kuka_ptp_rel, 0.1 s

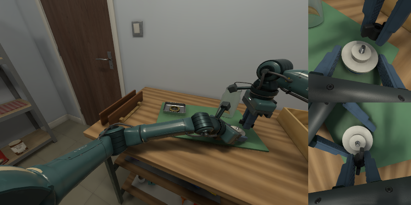R joints 95 27 -81 68 -91 101 -53, 570 -175 899, 2 1 -100, 100 6 2, 17. L joints 63 9 -69 87 -142 43 26, 566 -153 852, 56 -70 -45, -78 -63 -1, 66. Torso joints 243. Base. Camera 114 32 1196, 81 31 -50, 36 -93 0

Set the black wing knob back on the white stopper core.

R: PTP_REL {A1 -0.03, A2 -0.94, A3 -0.13, A4 -0.61, A5 0.14, A6 0.34, A7 0.28}
R: GRIP(8.5)
